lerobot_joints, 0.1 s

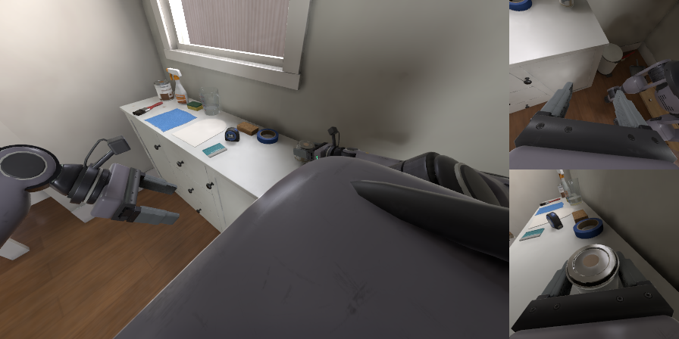R joints 123 128 -140 90 -17 11 -98, 336 -668 851, 92 -21 -34, -23 -97 -1, 75. L joints 68 1 -61 74 -84 83 -53, 405 -120 975, -34 -61 -72, -87 49 1, 76. Torso joints 360. Camera 111 -64 1289, 47 -57 -68, -77 -64 0
{"right_j1.pos": 122.8, "right_j2.pos": 128.1, "right_j3.pos": -139.5, "right_j4.pos": 90.2, "right_j5.pos": -16.7, "right_j6.pos": 11.5, "right_j7.pos": -97.9, "right_grip.pos": 80, "left_j1.pos": 68.5, "left_j2.pos": 1.4, "left_j3.pos": -60.9, "left_j4.pos": 74.0, "left_j5.pos": -83.7, "left_j6.pos": 83.2, "left_j7.pos": -53.0, "left_grip.pos": 81, "t1.pos": 359.5}

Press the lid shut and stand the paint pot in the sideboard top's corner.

{"right_j1.pos": 124.0, "right_j2.pos": 128.5, "right_j3.pos": -140.4, "right_j4.pos": 90.0, "right_j5.pos": -16.8, "right_j6.pos": 10.8, "right_j7.pos": -98.1, "right_grip.pos": 65, "left_j1.pos": 68.5, "left_j2.pos": 1.4, "left_j3.pos": -60.8, "left_j4.pos": 74.1, "left_j5.pos": -83.7, "left_j6.pos": 83.2, "left_j7.pos": -53.1, "left_grip.pos": 81, "t1.pos": 359.7}
